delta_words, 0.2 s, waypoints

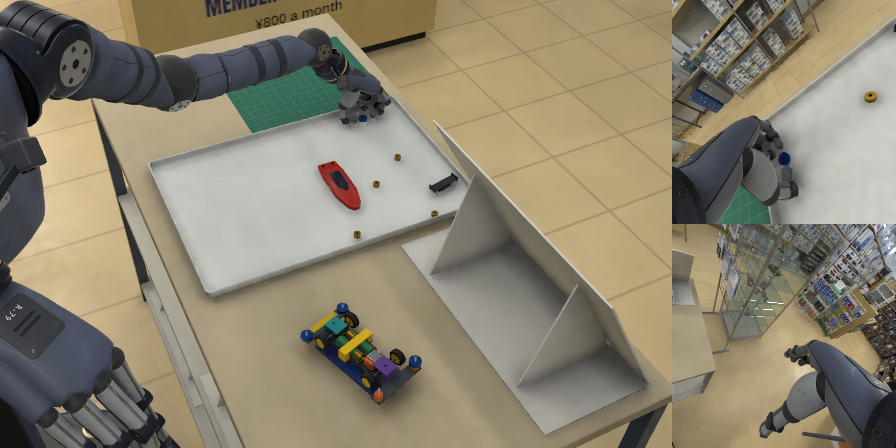R -190 542 341, 0 100 0, 91 0 -43, 96, tips 15 -12 123, 21 106 124, 4 106 125, -13 107 122, -28 104 102. L 59 1010 1344, 0 100 0, -91 0 -42, 16, tips 17 -25 106, 17 -68 107, 7 -44 74, -10 -40 66, -21 -39 59. Base. Camera 1010, 0 70 71, 100 0 0

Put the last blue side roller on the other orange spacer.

R away 1t500500500 L down 2 tipaway 0 close 7t500495500i500505500m500500500r500500499l499500500 B500500500
